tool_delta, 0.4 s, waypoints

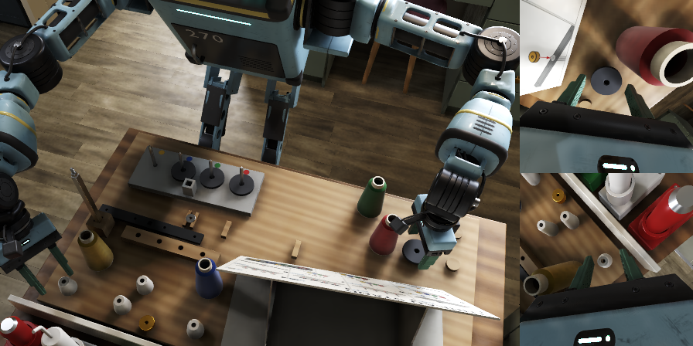R -400 889 382, 34 86 -37, -74 0 -67, 48. L 335 919 466, -1 100 0, -7 0 100, 72. Base. Camera 966, 0 81 58, 100 0 0

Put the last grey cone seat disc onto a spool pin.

R500500500500500500500 L500499515 B500500500
